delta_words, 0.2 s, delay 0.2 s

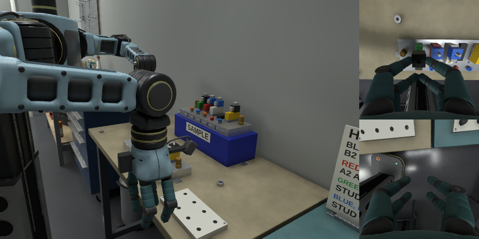R -47 297 383, 0 100 0, 47 0 -88, 32, tips 19 -24 131, 19 24 131, -19 24 131, -19 -24 131. L -128 301 952, 0 100 0, 53 0 -85, 21, tips 19 18 131, 19 -19 131, -19 -7 127, -19 6 127. Base. Camera 1288, 1 30 95, 100 -2 0

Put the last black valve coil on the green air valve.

R close 1t500500500i500500500m500500500r500500500 L down 8 near 1 ccw 1 close 15t500490497i500517494m500503498r500497498 B500500500
